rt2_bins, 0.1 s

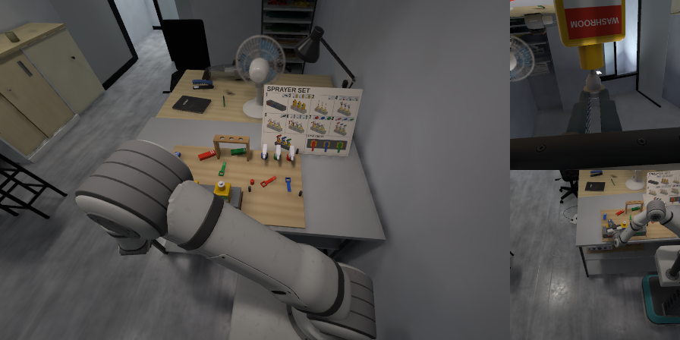R 361 553 962, 96 28 -1, -28 96 1, 10. Base. Camera -1 159 1489, 62 7 -78, 11 -99 0

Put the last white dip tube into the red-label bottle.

0 128 128 127 128 128 128 255 128 128 128
